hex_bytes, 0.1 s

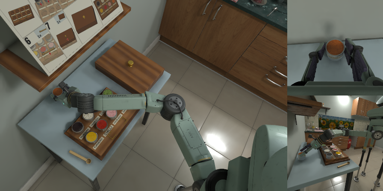R -287 956 533, -64 58 50, 61 0 79, 51. Base. Camera 1775, 11 86 49, 99 -13 0

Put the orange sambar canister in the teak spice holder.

8C080B767800800800A63800800800
